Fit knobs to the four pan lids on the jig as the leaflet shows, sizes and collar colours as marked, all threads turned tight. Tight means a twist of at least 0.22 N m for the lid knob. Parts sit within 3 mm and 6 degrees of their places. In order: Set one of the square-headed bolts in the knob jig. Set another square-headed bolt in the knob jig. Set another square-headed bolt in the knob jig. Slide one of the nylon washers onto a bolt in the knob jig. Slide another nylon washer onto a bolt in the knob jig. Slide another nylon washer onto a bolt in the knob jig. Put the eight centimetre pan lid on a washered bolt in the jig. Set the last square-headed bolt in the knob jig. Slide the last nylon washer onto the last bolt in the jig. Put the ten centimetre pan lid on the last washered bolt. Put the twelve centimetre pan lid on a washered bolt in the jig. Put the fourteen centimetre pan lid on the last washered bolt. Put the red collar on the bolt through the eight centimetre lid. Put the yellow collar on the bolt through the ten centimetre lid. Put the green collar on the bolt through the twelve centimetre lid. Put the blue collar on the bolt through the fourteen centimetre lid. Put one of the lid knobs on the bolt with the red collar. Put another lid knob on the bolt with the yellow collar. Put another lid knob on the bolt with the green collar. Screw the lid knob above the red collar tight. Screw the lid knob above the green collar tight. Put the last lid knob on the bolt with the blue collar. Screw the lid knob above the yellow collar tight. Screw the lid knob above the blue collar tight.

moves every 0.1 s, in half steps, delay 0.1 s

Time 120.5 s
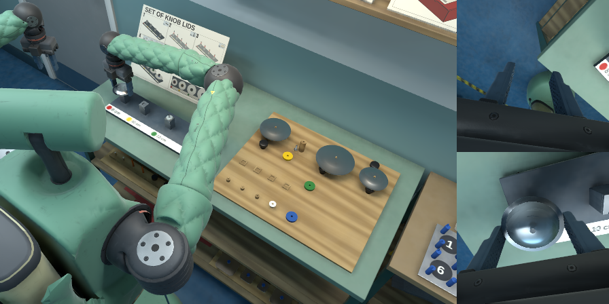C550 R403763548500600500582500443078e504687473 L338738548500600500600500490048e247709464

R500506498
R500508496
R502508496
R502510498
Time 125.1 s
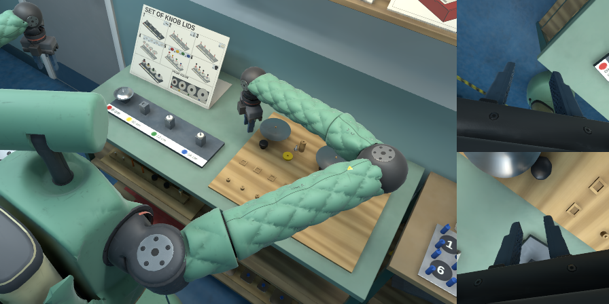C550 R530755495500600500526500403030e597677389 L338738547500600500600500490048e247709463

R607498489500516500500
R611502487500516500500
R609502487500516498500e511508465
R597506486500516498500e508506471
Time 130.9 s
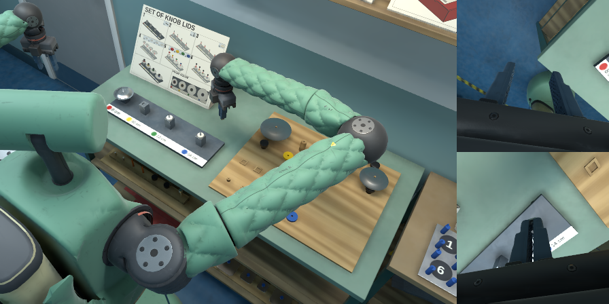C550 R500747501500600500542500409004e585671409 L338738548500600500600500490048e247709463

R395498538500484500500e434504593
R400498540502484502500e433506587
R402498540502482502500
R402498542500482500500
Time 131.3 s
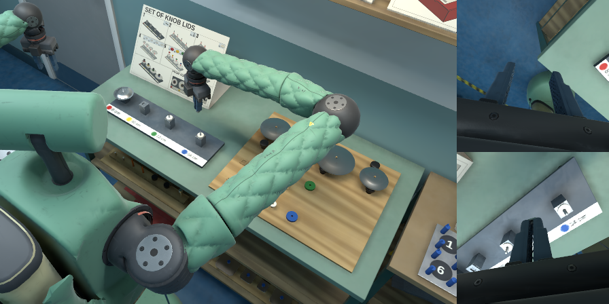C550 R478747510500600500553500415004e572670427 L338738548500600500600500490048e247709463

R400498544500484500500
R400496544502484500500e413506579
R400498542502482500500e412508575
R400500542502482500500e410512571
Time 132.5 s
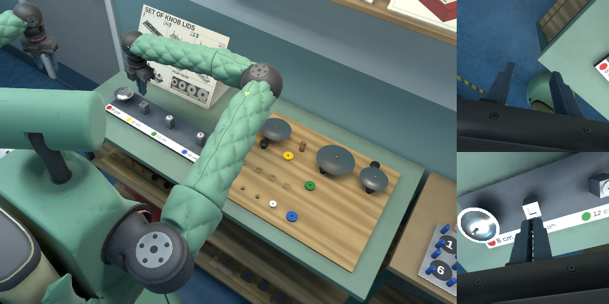C550 R426752533500600500578500437004e530677462 L338738548500600500600500490048e247709464

R502520496
R500516498
R498512498
R500508496e487508507
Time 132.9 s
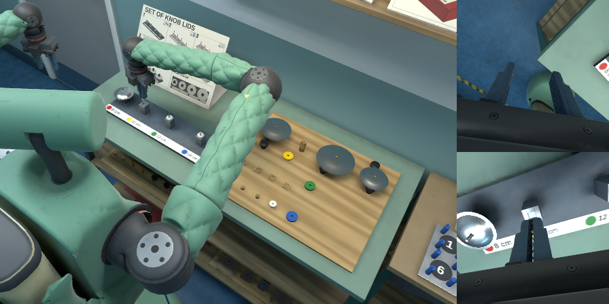C550 R426757533500600500578500437004e530680462 L338738547500600500600500490048e247709463

R500508496
R502504496
R502500498
R500500498
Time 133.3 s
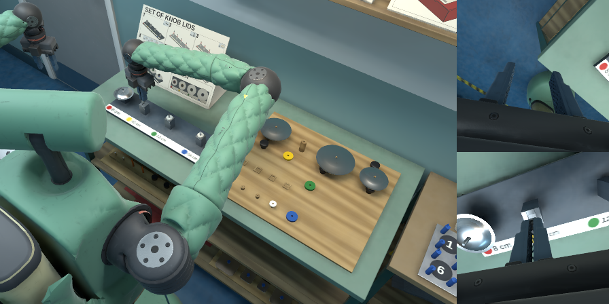C550 R426760533500600500578500437004e530680463 L338738548500600500600500490048e247709464

hold
hold
hold
R500502496
R500506496
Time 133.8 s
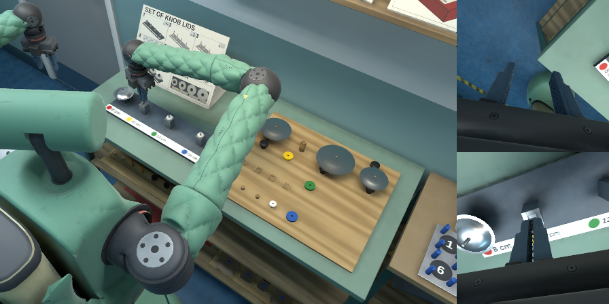C550 R426760533500600500577500437004e530681463 L338738548500600500600500490048e247709464

R500508496
R500508498
R500508498
R500504498
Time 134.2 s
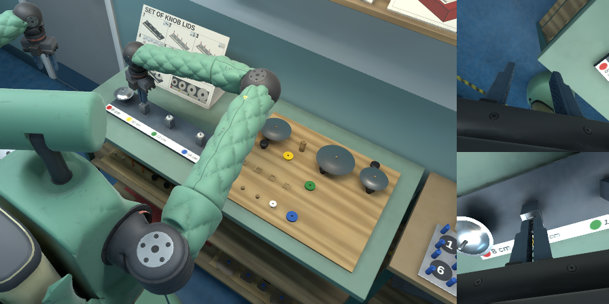C550 R426762533500600500577500437004e529682463 L338738548500600500600500490048e247709464

R500504496
R500504496
R500504498
hold
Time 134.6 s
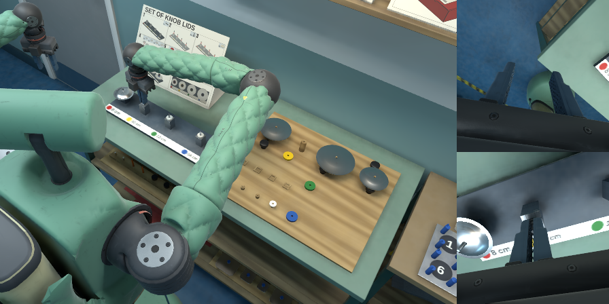C550 R426763533500600500577501437004e529683463 L338738547500600500600500490048e247709464

hold
hold
R502498496500500500516
hold
hold
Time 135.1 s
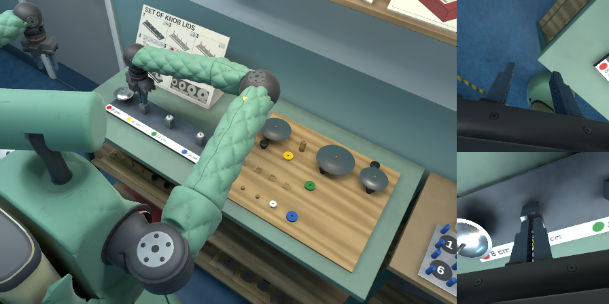C550 R426764533500600500577500437004e529683463 L338738548500600500600500490048e247709464

hold
R500496498
hold
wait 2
R500478496
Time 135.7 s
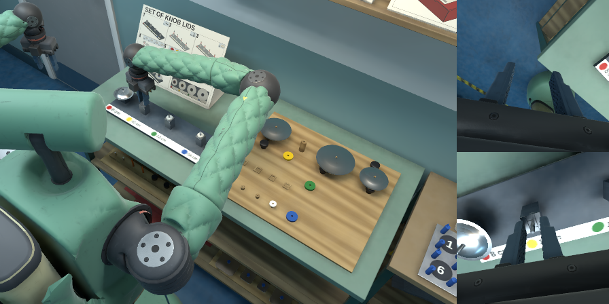C550 R426764533500600500577500437020e529683463 L338738548500600500600500490048e247709464

R502460494
R520456482e509478493
R539468463
R560476447500498500500
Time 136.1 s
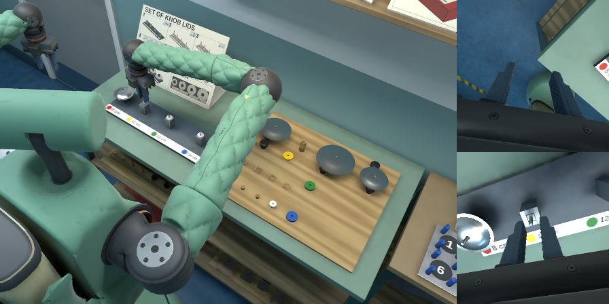C550 R427758532500600500578500437020e531680462 L338738548500600500600500490048e247709464

R574484434
R582488426500498500500e576492450
R582492424e575490446
R582496424e575496442
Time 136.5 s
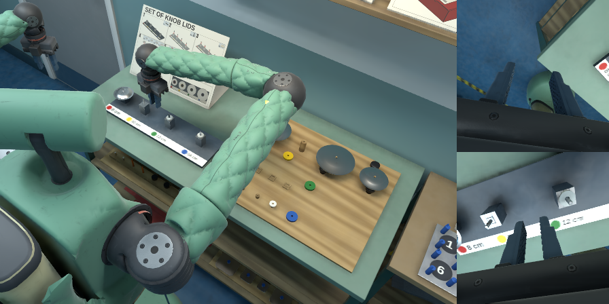C550 R442755519500600501578501438020e547676452 L338738547500600500600500490048e247709464

R582498422498498500518e573498438
R586496423
R584496424500498500500
R586498423
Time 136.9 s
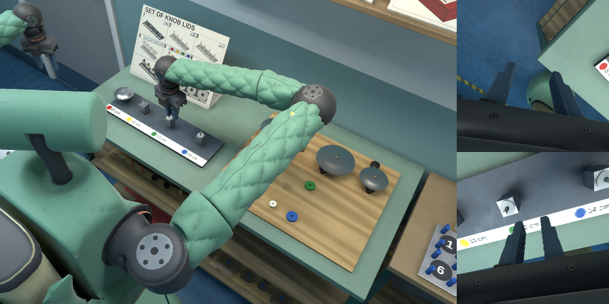C550 R460754503500600500579500439033e565674437 L338738547500600500600500490048e247709463

R584498422498498500500e564502423
R582498424e561498419
R582498424e561504413
R584498424500498500500e558506406
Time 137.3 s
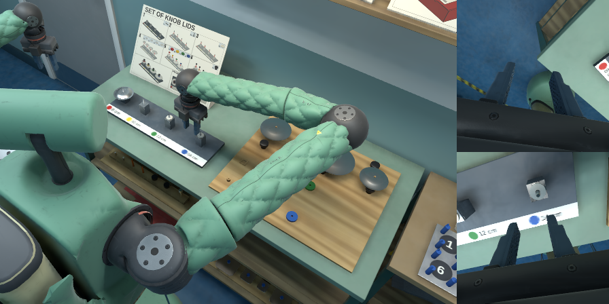C550 R478754487500600500580501440038e581674417 L338738547500600500600500490048e247709463

R586498423
R587498421
R584498422498498498500
R584498424e541508393
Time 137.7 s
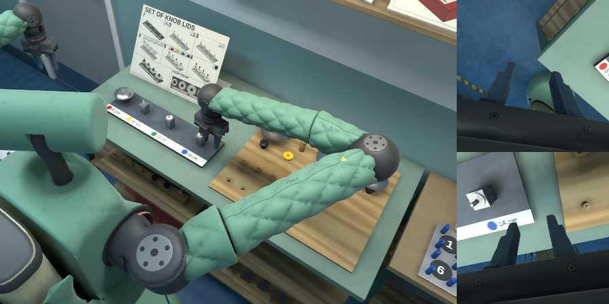C550 R496755472499600501580501440038e594675394 L338738547500600500600500490048e247709463

R582498426e535508390
R584498424500498500500e532514380
R584498422e528520374
R586498423e520522373
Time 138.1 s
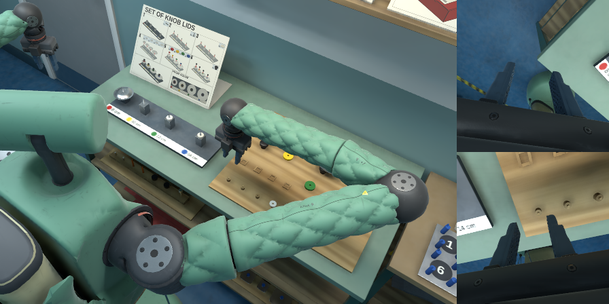C550 R514755456500600500581500442038e603677368 L338738548500600500600500490048e247709463

R586502423e512524375
R584506422498498500500e506524374
R580512426e499528382
R574518434e497530389
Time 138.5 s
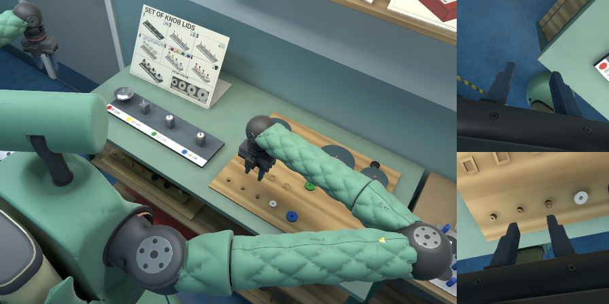C550 R532755440499600500582501442038e606682339 L338738547500600500600500490048e247709463

R563526443500498498500e493530411
R543534459
R526538476
R511532489
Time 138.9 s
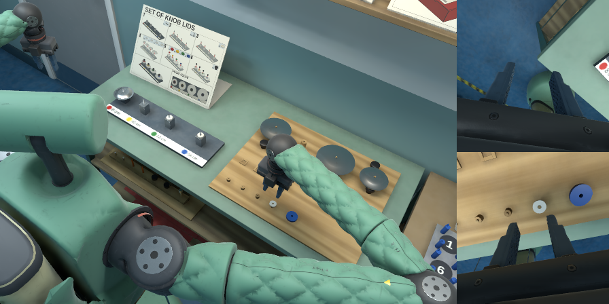C550 R546761428500600501582500443038e605689318 L338738547500600500600500490048e247709463

R504528494
R500522498
R500514498
R500510496
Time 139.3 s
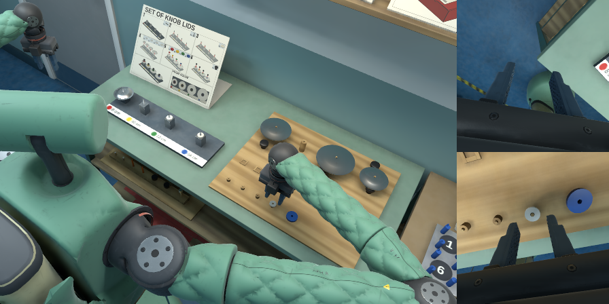C550 R547768427500600500582500443038e605692317 L338738548500600500600500490048e247709464

R500506496
R500502498
hold
hold
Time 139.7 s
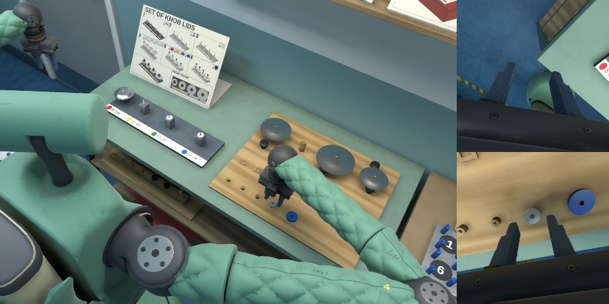C550 R547770427500600500582500443038e605692317 L338738547500600500600500490048e247709463

hold
R502506500
R504514500
R504522500
R502526500
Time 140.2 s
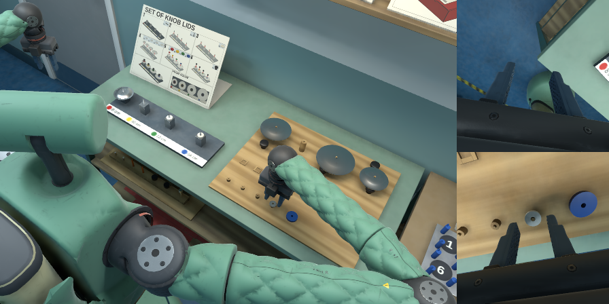C550 R547771428500600500582500443038e605693318 L338738547500600500600500490048e247709463

R500522498e503498510
R500512496e501496510
Re502502504
hold
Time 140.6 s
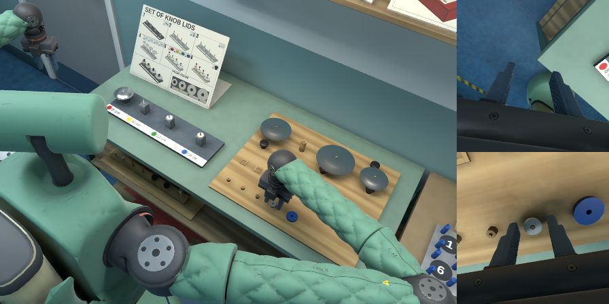C550 R548776428500600500582500443038e605693319 L338738548500600500600500490048e247709463

hold
R500498498500500500462
hold
hold
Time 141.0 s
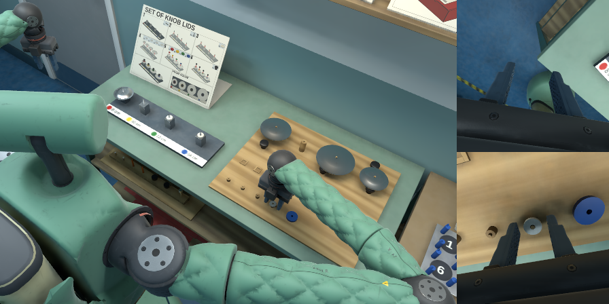C550 R548776428500600500582500443038e605694319 L338738547500600500600500490048e247709464

hold
hold
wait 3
R502486498
R500474498
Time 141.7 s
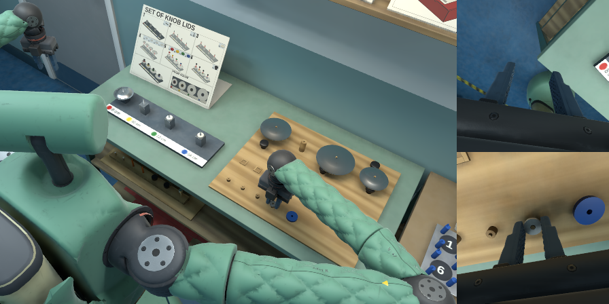C550 R547776428500600500582500443023e605694319 L338738548500600500600500490048e247709464

R498460498
R496450502
R489436509e500472520
R476426518e503464534
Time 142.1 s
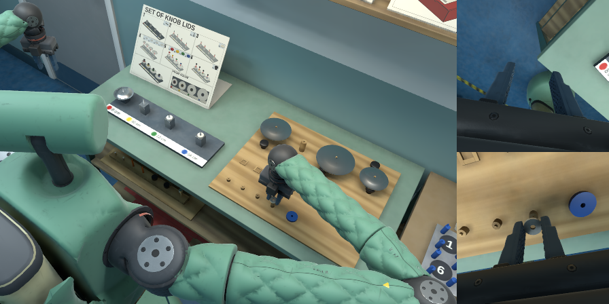C550 R547769428500600500582500443023e605692318 L338738547500600500600500490048e247709463

R457422537e507458563
R440430551e506456595
R427446562e505456617
R420464568e498458630
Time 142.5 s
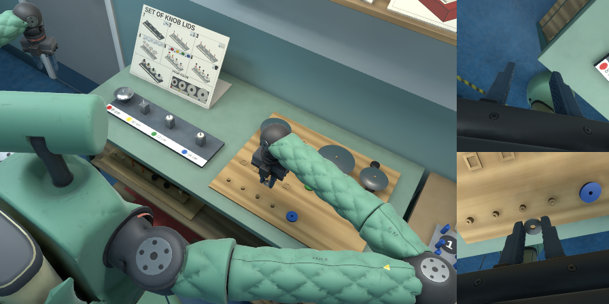C550 R539753436501600500582500443023e606683330 L338738547500600500600500490048e247709463

R418478570e491464636
R416486570
R416494570
R416498570e471484636
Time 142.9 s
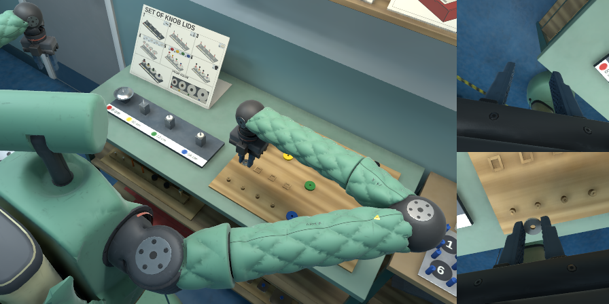C550 R521748451501600500582499443023e604675358 L338738548500600500600500490048e247709464

R416498570e465486632
R414496573e457486633
R414498571e452492629
R416498572e448494620
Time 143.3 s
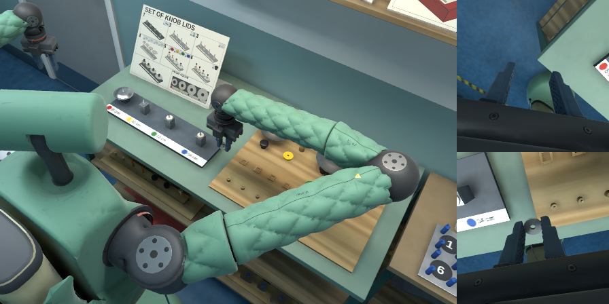C550 R503748467501600500582499443023e596671386 L338738548500600500600500490048e247709463

R416498572e442498618
R414496573e437496615
R416496572e435498607
R414498571e429502605
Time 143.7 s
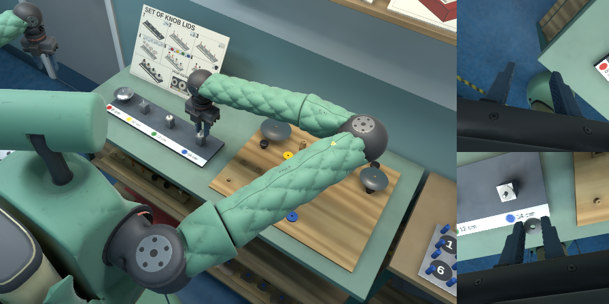C550 R484748483501600500582499443023e584669410 L338738548500600500600500490048e247709463

R416498572e428506599
R416498572e424508594
R418496570e423510588
R416496572e417510586
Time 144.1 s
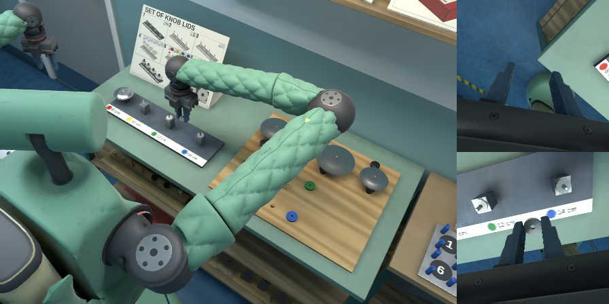C550 R466748499500600499582499443023e569669430 L338738548500600500600500490048e247709463

R416498572e415512581
R414498571e409512579
R416500572e410516573
R418502570e408522569
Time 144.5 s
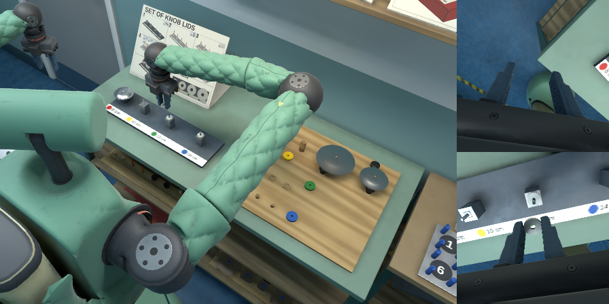C550 R447748515500600499582499443023e552670447 L338738548500600500600500490048e247709463

R425504564e411520561
R433508557e420522552
R450514542e437522539
R466518527
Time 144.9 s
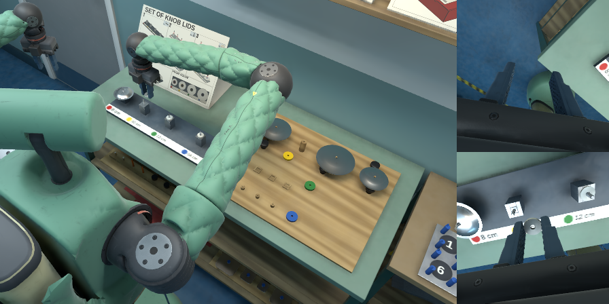C550 R431750529500600499582499443023e534673459 L338738548500600500600500490048e247709464

R485520513
R496522504
R502518498
R502512496
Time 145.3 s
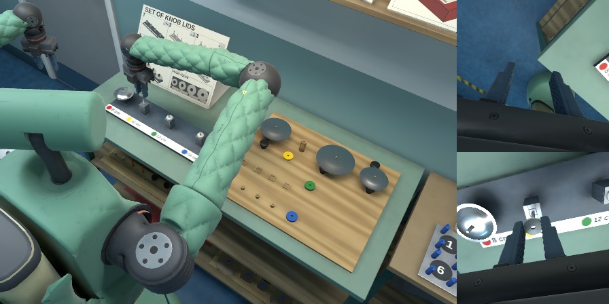C550 R426755533500600500582500443023e529676462 L338738548500600500600500490048e247709464

R500508496
R500506496
R500504498
hold
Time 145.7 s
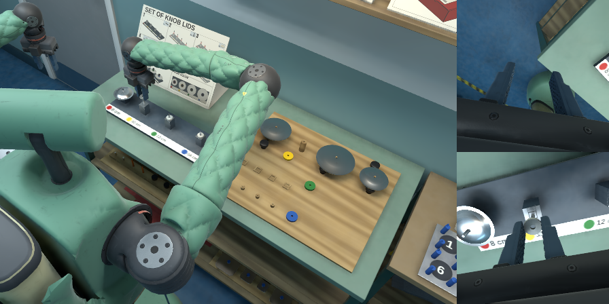C550 R426757533500600500582500443023e529678463 L338738548500600500600500490048e247709463

hold
hold
R500504496
R500510494
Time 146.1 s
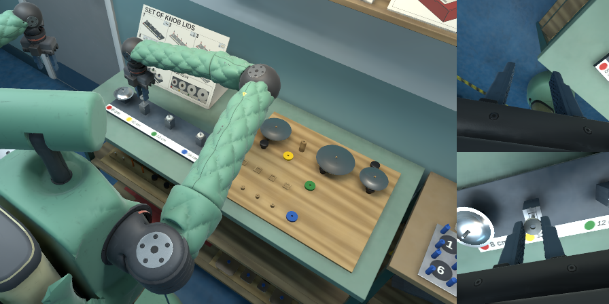C550 R426758533500600500582500443023e529678463 L338738548500600500600500490048e247709464

R500512496
R500510496
R500508496
R500508496
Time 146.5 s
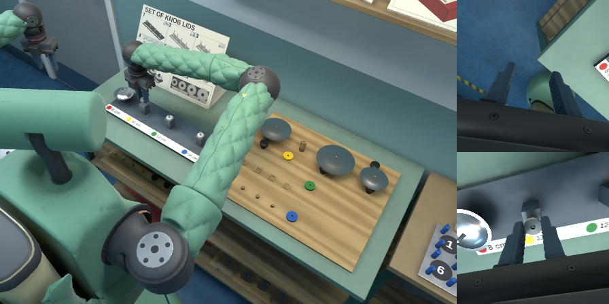C550 R426761533500600500582500443023e529680463 L338738548500600500600500490048e247709464

R500512498
R500516498
R500516498
R500512496
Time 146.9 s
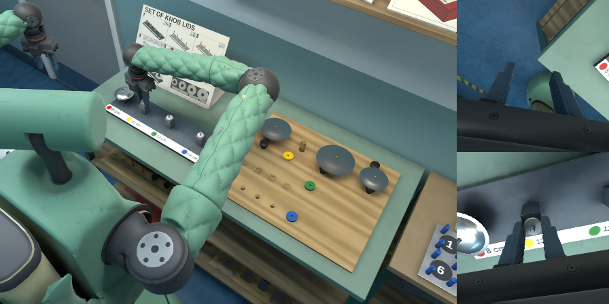C550 R426764533500600500582500443023e529681463 L338738548500600500600500490048e247709464

R500504496
hold
hold
R500496498500500500510
R500496498500500500509e490504505
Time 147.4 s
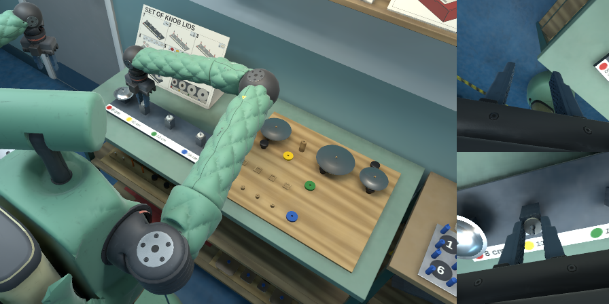C550 R426766533500600500582500443023e529683463 L338738548500600500600500490048e247709464

Re490502505
hold
hold
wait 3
R500488498
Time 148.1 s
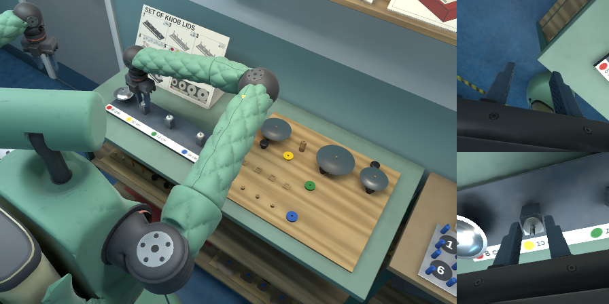C550 R426766533500600500582500443032e528682463 L338738548500600500600500490048e247709463

R500478498
R500466496
R504462494
R521460488
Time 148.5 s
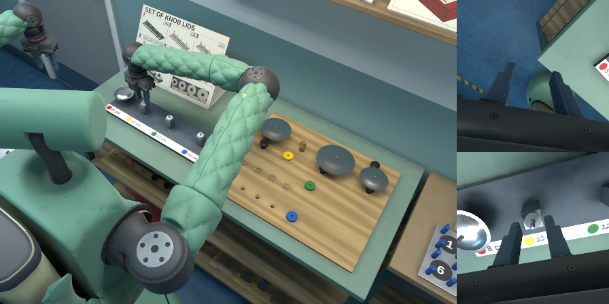C550 R426761533500600500582500443032e529680463 L338738548500600500600500490048e247709463

R540462479e528482482
R567466469e551484470
R583476461e567492459
R596484456e576498452
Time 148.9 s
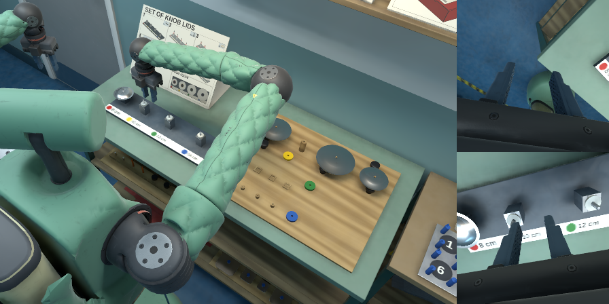C550 R436754528500600500582500443032e537675458 L338738548500600500600500490048e247709464

R598490452e576500448
R598494452e573498446
R596496454e571504443
R600498454e569502439
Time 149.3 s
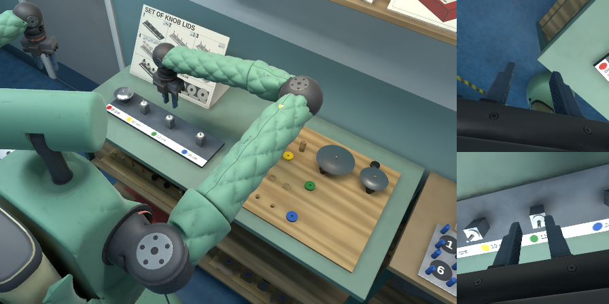C550 R457753519500600501583500444032e555673445 L338738547500600500600500490048e247709463

R600498452
R600496452
R598496452500500500540e562506431
R602498452500500500540e560506427
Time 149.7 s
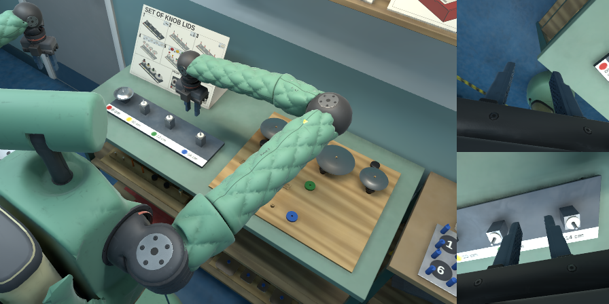C550 R479753509500600500582500443032e571673430 L338738547500600500600500490048e247709463

R600498454500500500540e556508426
R600498456498500500540e552508426
R600496456498500500539e548510426
R602496458e546508421
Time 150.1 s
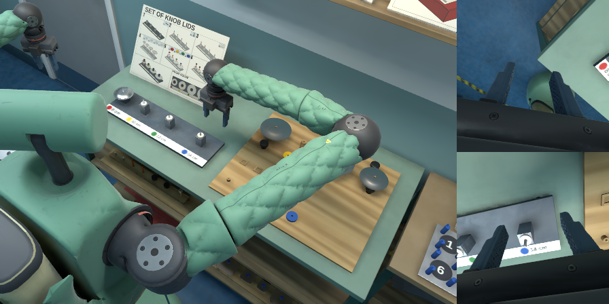C550 R500753500500600500583500444072e584674412 L338738547500600500600500490048e247709463

R600498458
R600498458
R602498460
R604496460e530508422
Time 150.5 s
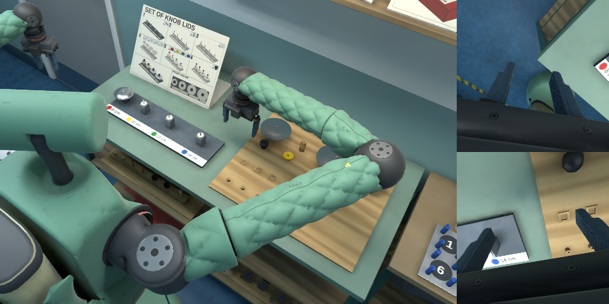C550 R522753491500600500583500444110e595676393 L338738547500600500600500490048e247709463

R601498462e524506430
R603496462e522510430
R604498460e520512429
R604498460
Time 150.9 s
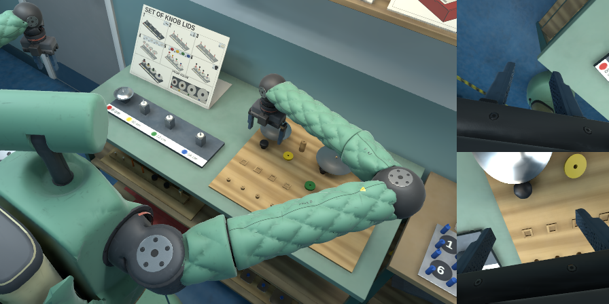C550 R544753484500600500582500443110e601678375 L338738547500600500600500490048e247709463

R601498462
R601498462e511512441
R604498460e509510441
R604498460e506510444
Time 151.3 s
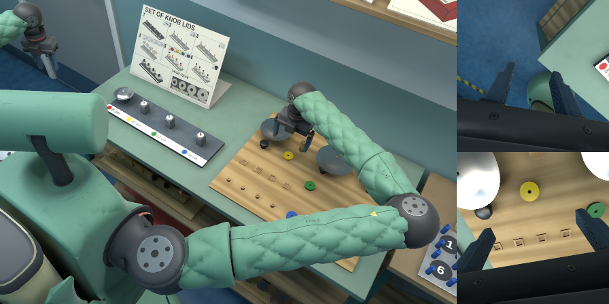C550 R566753476499600500583500444110e605680359 L338738547500600500600500490048e247709463

R603496462e506514448
R605496462e504512454
R601498462e503512458
R601498462e501510460
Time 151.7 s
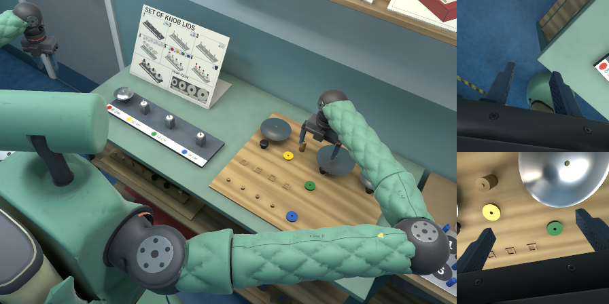C550 R588753468499600500583500444110e606682345 L338738547500600500600500490048e247709463

R603498462e501510466
R606500460e500512470
R604498460e500510474
R601502462e500508480
